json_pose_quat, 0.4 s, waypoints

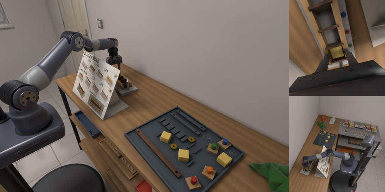R 681 224 71, 0 0 -100, -98 19 0, 52. Base. Camera 70 -800 649, 55 61 -57, 74 -67 0
{"arm": {"position": [0.681, 0.224, 0.071], "rotation": [0.002, 0.637, -0.771, 0.001], "gripper": 0.052}, "base": [0.000, 0.000, 0.000]}

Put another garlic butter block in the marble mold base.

{"arm": {"position": [0.676, 0.203, 0.117], "rotation": [0.003, 0.631, -0.776, 0.001]}}
